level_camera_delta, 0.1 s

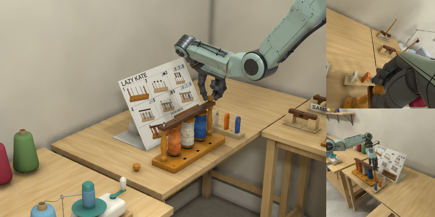R 197 815 2041, -1 100 2, 94 0 34, 20, tips 18 36 148, 30 75 150, 8 76 150, -14 52 68. Base. Camera 1013, 0 39 92, 100 -1 0

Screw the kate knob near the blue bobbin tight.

R501500500498503499485t503519495i499493498m500491497r500500500 B500500500
